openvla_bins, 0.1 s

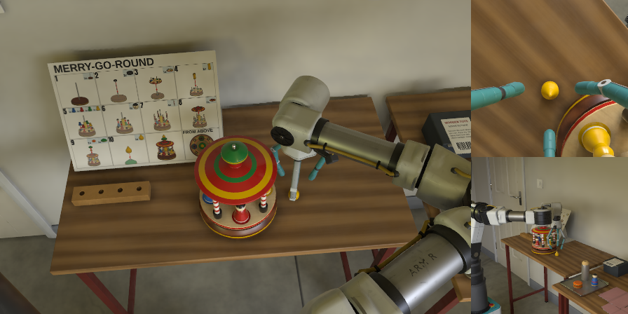R 149 61 1064, 5 58 81, -95 28 -14, 70, tips 0 -41 199, 36 21 200, -36 21 200. Base. Camera 979, -4 -58 -81

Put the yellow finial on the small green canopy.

128 128 128 128 128 128 102 128 128 128 128 128 128 128 128 128 128 128 128
